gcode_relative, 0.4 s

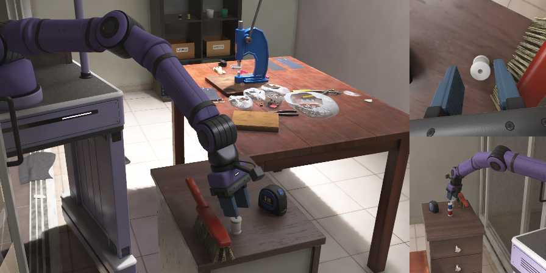R 1068 236 871, 31 11 -94, 32 -95 0, 40. Camera 1797 -355 1481, -75 51 -41, 56 83 1

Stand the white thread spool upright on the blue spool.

G91 G1 X6.4 Y-4.5 Z-8.6 A0.0 B0.1 C-0.6 S39.5
